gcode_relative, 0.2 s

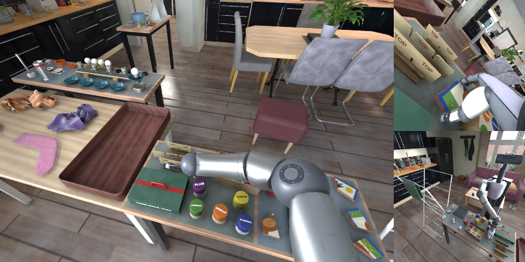R 488 192 876, 1 0 -100, 100 10 0, 70, tips 13 0 105, 20 82 106, 5 84 105, -8 34 51. Base. Camera 125 34 1501, 64 29 -71, 41 -91 0

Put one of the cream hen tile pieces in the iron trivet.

G91 G1 X-4.5 Y-19.3 Z37.0 A0.0 B0.0 C1.2 S55.0
M100 (thumb) 0.0 1.6 0.0
M100 (index) 0.1 -0.9 0.2
M100 (middle) 0.0 -1.1 -0.3
M100 (ring) 0.0 0.0 -1.4
